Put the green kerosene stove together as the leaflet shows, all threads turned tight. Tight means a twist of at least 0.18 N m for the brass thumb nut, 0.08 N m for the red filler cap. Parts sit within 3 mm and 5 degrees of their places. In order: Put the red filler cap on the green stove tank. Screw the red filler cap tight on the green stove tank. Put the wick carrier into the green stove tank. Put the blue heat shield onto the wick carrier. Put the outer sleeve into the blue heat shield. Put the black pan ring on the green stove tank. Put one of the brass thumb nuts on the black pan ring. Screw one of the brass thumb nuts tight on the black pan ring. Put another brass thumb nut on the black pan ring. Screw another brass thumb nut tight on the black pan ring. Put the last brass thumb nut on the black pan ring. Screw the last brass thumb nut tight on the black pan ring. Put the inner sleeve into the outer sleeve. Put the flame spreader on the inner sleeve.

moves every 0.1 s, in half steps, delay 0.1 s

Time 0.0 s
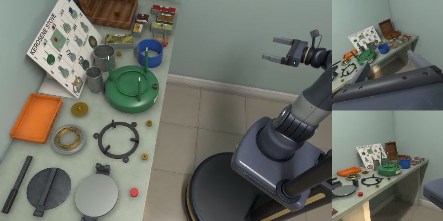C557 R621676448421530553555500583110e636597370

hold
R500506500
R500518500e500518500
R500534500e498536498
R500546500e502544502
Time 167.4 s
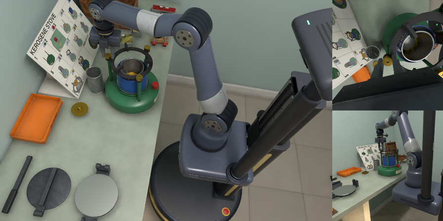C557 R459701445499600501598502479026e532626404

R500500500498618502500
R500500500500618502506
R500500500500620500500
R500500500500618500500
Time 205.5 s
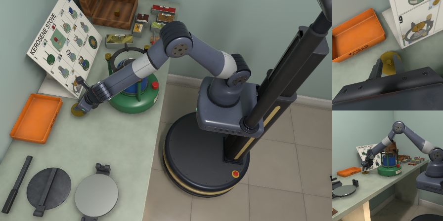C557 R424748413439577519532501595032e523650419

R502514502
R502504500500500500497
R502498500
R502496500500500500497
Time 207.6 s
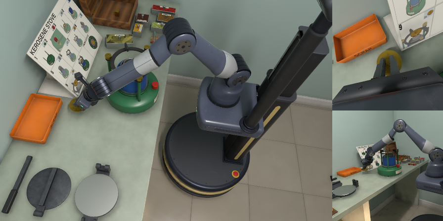C557 R424739413439577519532501595015e527646420

R502388502
R504386503
R511386506
R522392512
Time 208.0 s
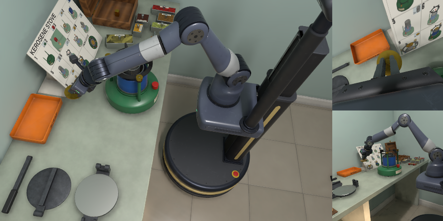C557 R424714413439577519532502595015e535637423

R545406522
R567422534
R586444545
R593462548
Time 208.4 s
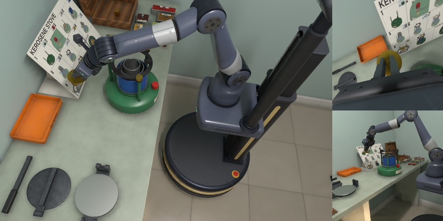C557 R434694417439577519532501595015e548627427

R597472551
R601474551
R601476551
R601478551
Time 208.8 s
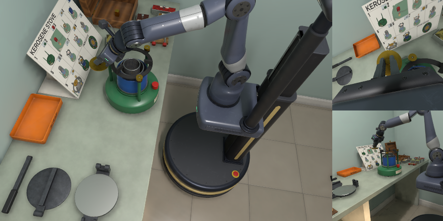C557 R454687428438576519531502595015e569617434

R597488551
R595502548
R571534536
R545562524
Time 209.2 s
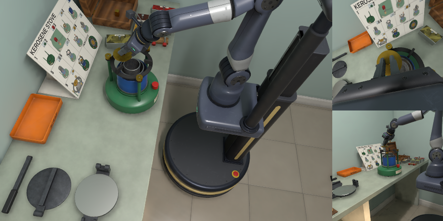C557 R476685439438576519532502595015e591614439

R520562513
R507542505500500500500
R502518500
hold
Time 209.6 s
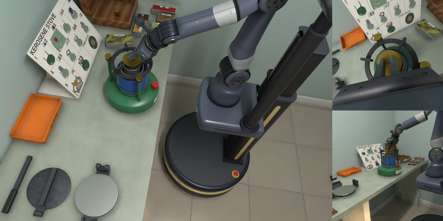C557 R482697442438576519531501595015e592614439

hold
hold
R500506502500502498500
R498512502502502498500
R498516500502502498500
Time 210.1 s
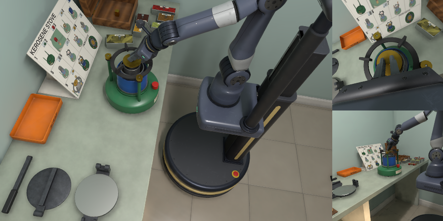C557 R482698442439577520532501595015e592614439

R500518500
R500516502
R500512502
R502508500
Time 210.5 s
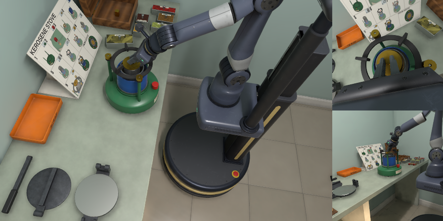C557 R481701442440577521533500594015e589614438

hold
hold
R502502502500500498500
hold
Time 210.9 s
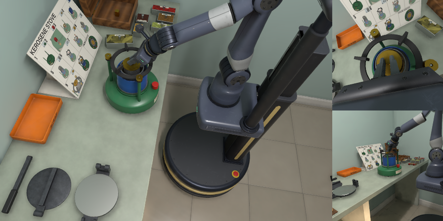C557 R481702441439577521533500594015e588614438

hold
R502502500500500500513
hold
hold
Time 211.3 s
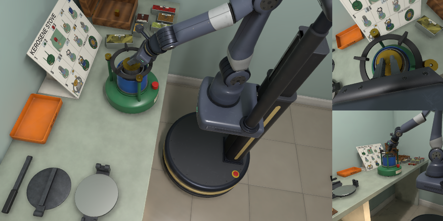C557 R482703441440577521533500594021e588614438

hold
R500498502
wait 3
R502488500
R506472499500500500512
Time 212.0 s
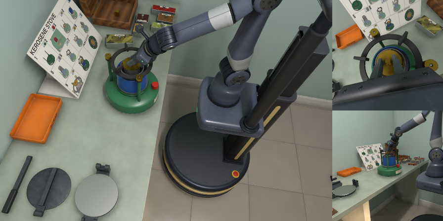C557 R481702442440577521533500594028e588614438

R521450493
R541434487500500500530
R562426480
R573432476500500500528
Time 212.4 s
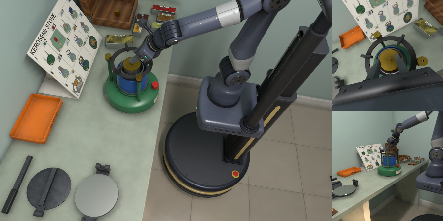C557 R486693440440577521533500594047e598614440

R573436476
R565442476500500498515
R547458484
R528476492
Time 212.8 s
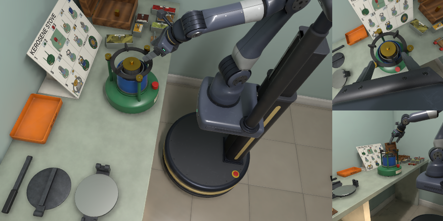C557 R502678434440577521533500594080e616617446

R513488496
hold
hold
hold
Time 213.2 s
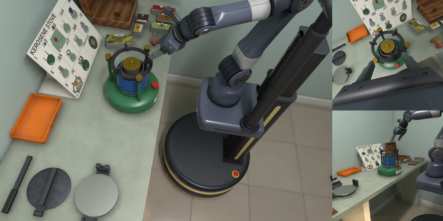C557 R506675433440577521533500594080e619618448

hold
hold
R498502502
hold
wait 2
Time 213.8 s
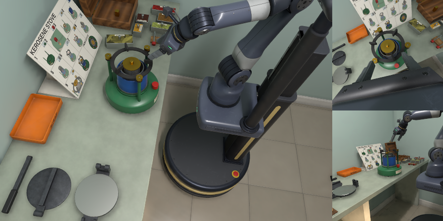C557 R505675433440577521533500594080e619618448

hold
hold
hold
hold
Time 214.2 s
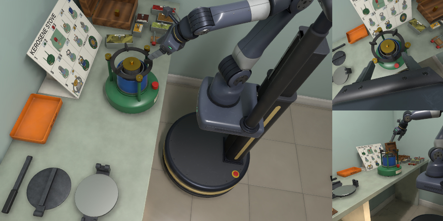C557 R505675433440577521533500594080e619618448

hold
hold
hold
hold
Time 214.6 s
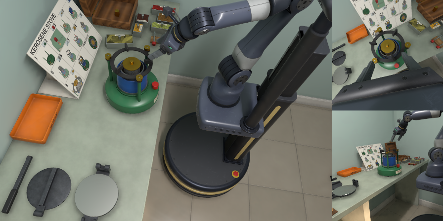C557 R505675433440577521533500594080e619618448

done
